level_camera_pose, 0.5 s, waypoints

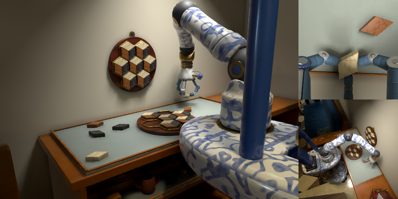R 183 312 1240, -1 100 0, -99 -1 -14, 38, tips 0 -27 133, 23 14 132, -23 14 132. Base. Camera 374, -1 25 97, 100 3 0
R546578560499600500401499486038t500500500i500500500m500500500 B500500500

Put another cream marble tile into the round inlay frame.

R526577536500600500411500545023t500504498i497497498m504497498
